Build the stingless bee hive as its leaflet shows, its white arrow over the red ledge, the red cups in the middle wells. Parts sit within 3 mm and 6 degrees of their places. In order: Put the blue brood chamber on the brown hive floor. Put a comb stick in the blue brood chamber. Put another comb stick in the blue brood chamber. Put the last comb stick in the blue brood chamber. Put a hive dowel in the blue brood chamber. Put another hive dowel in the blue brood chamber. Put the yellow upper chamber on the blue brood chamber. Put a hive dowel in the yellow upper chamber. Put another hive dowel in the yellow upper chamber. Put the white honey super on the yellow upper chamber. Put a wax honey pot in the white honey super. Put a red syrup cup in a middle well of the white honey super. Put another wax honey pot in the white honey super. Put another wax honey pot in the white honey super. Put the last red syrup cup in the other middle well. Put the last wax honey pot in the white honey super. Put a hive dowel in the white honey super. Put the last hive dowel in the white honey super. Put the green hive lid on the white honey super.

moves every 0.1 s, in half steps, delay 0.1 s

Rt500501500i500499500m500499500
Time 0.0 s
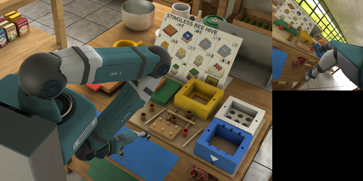C541 R506739443539588528577453543096t515488623i521606624m504606625e518643446

R498500508500496500500t500512501i500488501m500488500
R494498522500492500500t500511501i500487501
R488496539499484502500t500514501i500487501m500488500
R482494556499478502500t500511500i500490500m500488500
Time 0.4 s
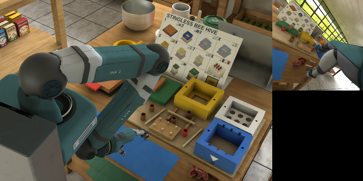C541 R504738447537588530574453548079t515500624i521592626m504594625e516641450

R472492571499472502500t500508501i500496500m500497500
R460490583499466502500t500504500i500497500m500496500
R448490588496462503500t500507500i500497500m500498500
R438492586496462503500t501516499i500490500m500494500
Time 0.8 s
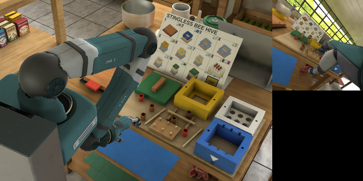C541 R497737463528589536562455564064t515509625i521586626m504588625e504633465

R428494581496462505500t500502500i500498500m500498500
R421494575496462505500t500495500i500502500m500499500
R415492570495462502500
R409492565495462502500
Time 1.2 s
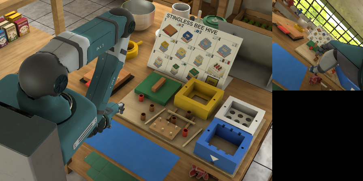C541 R481735479516591538543458580060t515510625i521585626m504585625e485626478

R403494558495462502500
R400494550495462502500
R395494542495464502500
R391494536494464504500
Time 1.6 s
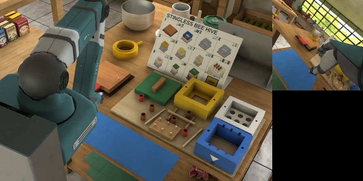C541 R461734489505593537521462590062t515508625i521585626m504585625e464619485

R390494529495464502500
R389494522493464501500
R388494515493464501500
R387492509493466501500
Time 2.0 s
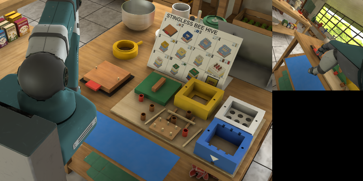C541 R438733494496594533497467594062t515508625i521585626m504585625e443613486

R387494503494466499500
R385494498494466499500
R387492490492466498500
R387492485492468498500
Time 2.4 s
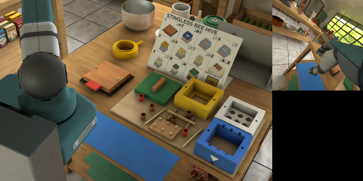C541 R415732494490596526474472592062t515508625i521585626m504585625e423606482

R387492481492468498500
R387492476490468497500
R390490471491468496500
R391490467491468496500
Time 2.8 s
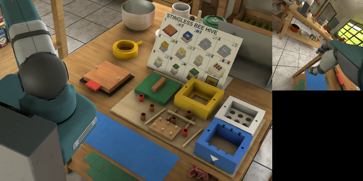C541 R393731489488598518453478586062t515508625i521585626m504585625e407599473

R391490463491470496500
R392488461490470493500
R391488458490470493500
R393488455491472491500
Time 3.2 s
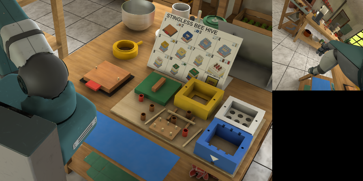C541 R371729481490599509435486575062t515508625i521585626m504585625e395592461

R396486454491474491500
R397484455491474491500
R403484457493478492500
R411486464495482496500
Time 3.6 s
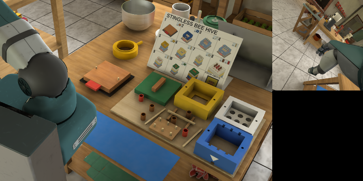C541 R351726472496600502422495562062t515508625i521585626m504585625e387587449

R425488471497484496500
R438490477497488496500
R452490484498492499500
R468492489500494500500
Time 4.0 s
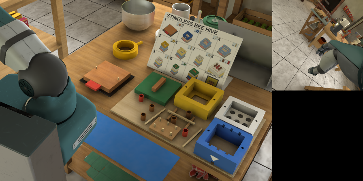C541 R338724468498600500417498555062t515508625i521585626m504585625e383586443

R479496492
hold
R498500499
hold
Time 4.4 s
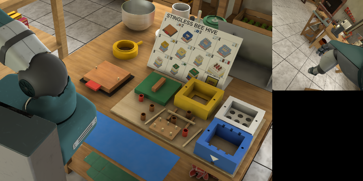C541 R335723467498600500416498554062t515508625i521585626m504585625e382586442

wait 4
R500498500e506500496
Re510502494
Re510502494
Re512502493
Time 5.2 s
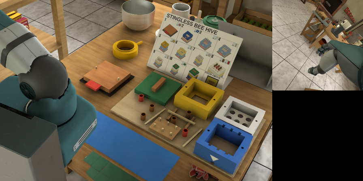C541 R335723467498600500416498554062t515508625i521585626m504585625e383586442

Re512504493
Re512504493
Re512504493
Re512504493
Re512504493
Re512504493
Re512504493
Re512504493
Re512504493
Re512504493
Re512504493
Re512504493
Re512504493
Re512504493
Re512504493
Re512504493
Re512504493
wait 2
B500500499
B500500493
B501500484
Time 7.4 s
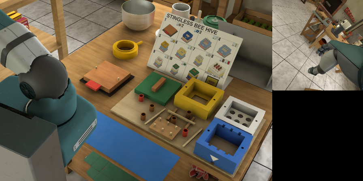C541 R335723467498600500416498554062t515508625i521585626m504585625e383586442

B501500473
B501500464
R502500501 B501500455
R502500501 B502500447
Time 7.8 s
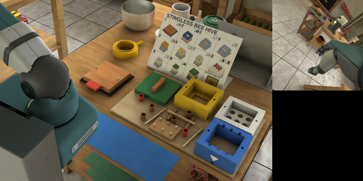C541 R344723478498600501422498562062t515508625i521585626m504585625e389586448

B502500439
B503500432
B503500426
B503500422
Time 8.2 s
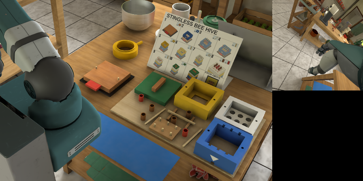C541 R363723496498600501435498576062t515508625i521585626m504585625e402586458

R502498501 B503500418
B503500415
B503500415
B503500414
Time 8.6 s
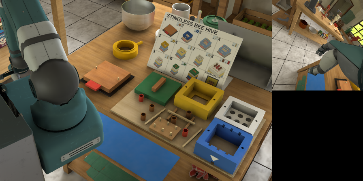C541 R392723512498600501455498589062t515508625i521585626m504585625e420586466

R501500498 B503500415
B503500417
B503500420
B503500426
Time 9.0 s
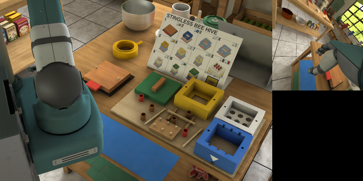C541 R423723521499600502477498597062t515508625i521585626m504585625e440586470

B503500431
B502500438
B502500445
R498500499 B502500454
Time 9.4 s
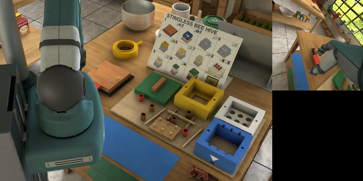C541 R448723523499600502495498600062t515508625i521585626m504585625e455586469

B502500462
B501500471
B500500481
B500500491
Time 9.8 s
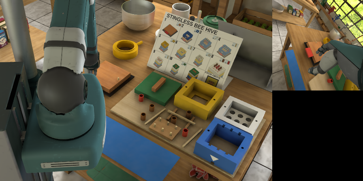C541 R460723522499600502504498600062t515508625i521585626m504585625e462586468

R497500501 B505500493
B514500486
B527499473
R507500499 B538499459
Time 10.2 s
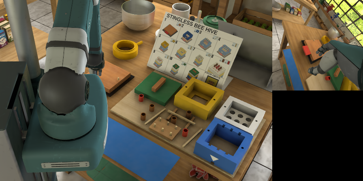C541 R470723522500600502508498600062t515508625i521585626m504585625e471587468

R507500499 B549498448
R504498497 B557497439
B563496432
B567495429
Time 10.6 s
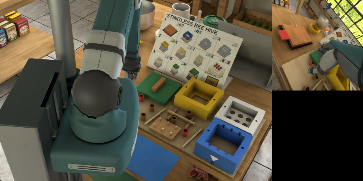C541 R515723516500600502525498597062t515508625i521585626m504585625e506586462

R503500499 B569495427
B569495429
B566496432
B560496438
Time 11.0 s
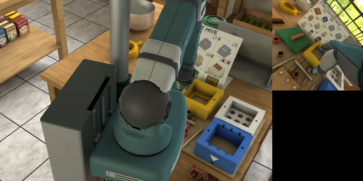C541 R567723498500600502544498590062t515508625i521585626m504585625e547586448

B553497444
B544498454
R496498500 B534498466
B522499478
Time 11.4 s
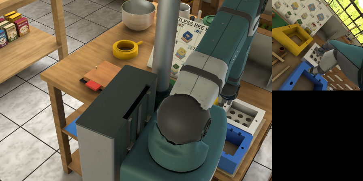C541 R600723480500600502556498583062t515508625i521585626m504585625e573586433

hold
R495500502
hold
hold
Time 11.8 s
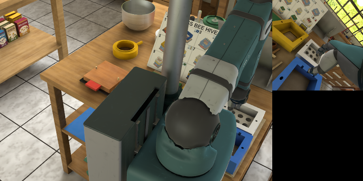C541 R602723479501600502557498582062t515508625i521585626m504585625e576586431

hold
hold
hold
hold
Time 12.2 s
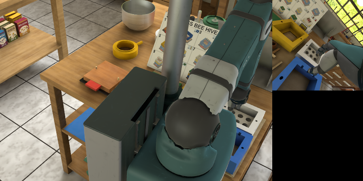C541 R603723478500600502557498582062t515508625i521585626m504585625e576586431

hold
hold
R494500488
R489498477
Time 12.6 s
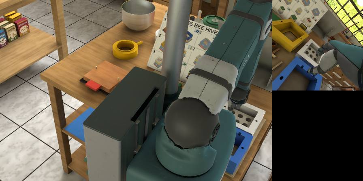C541 R603723478500600502557498582062t515508625i521585626m504585625e576586431

R483498461
R481498448500502500500
R477498442
R476498444498502499500
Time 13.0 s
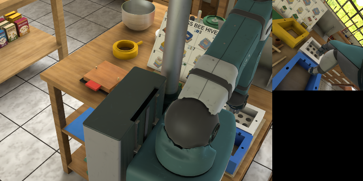C541 R599723468501600502558498581062t515508625i521585626m504585625e576584429

R479500452
R483500461
R488500470500502500500
R493498479
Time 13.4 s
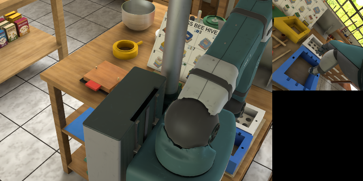C541 R595723460502600502559498581062t515508625i521585626m504585625e577583428

hold
R499500497
hold
hold
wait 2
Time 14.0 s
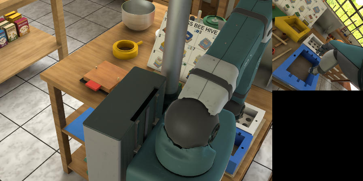C541 R595723458501600502559498580062t515508625i521585626m504585625e577583428

R500498500
Re496500494
Re494500490
Re492500489
Re490500488
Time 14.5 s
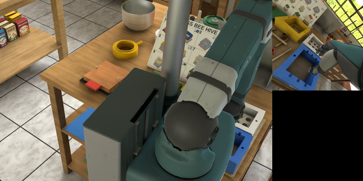C541 R595722458501600502559498580062t515508625i521585626m504585625e576583426

Re491500487
R500498500e488500483
Re486502482
Re484502479
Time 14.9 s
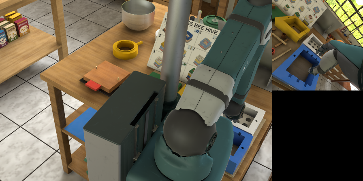C541 R595722458501600502559498580062t515508625i521585626m504585625e573583423

Re483504476
Re482504473
Re480506473
Re478506472
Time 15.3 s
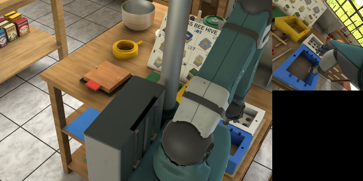C541 R595722458501600502559498580062t515508625i521585626m504585625e570584418

Re479508470
Re477508469
Re477510469
Re477512469
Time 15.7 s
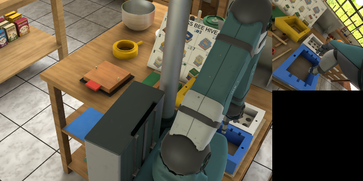C541 R595722458501600502559498580062t515508625i521585626m504585625e565586412

Re475512468
Re476514466
Re475516465
Re475518465
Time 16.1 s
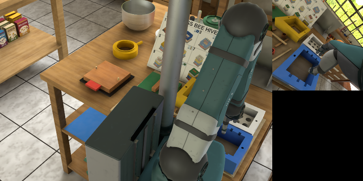C541 R594722458501600502559498580062t515508625i521585626m504585625e560589405

Re475520465
Re475520465
Re475522465
Re475524465
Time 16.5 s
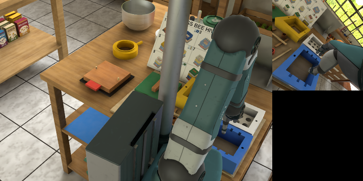C541 R595722458501600502559498580062t515508625i521585626m504585625e555593398

Re475524468
Re480522473
R500500500e484518479
R500502500e488516483
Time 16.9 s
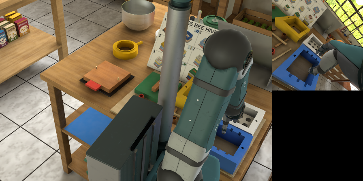C541 R594722458501600502559498580062t515508625i521585626m504585625e550597392

Re490512488
hold
Re496506494
hold
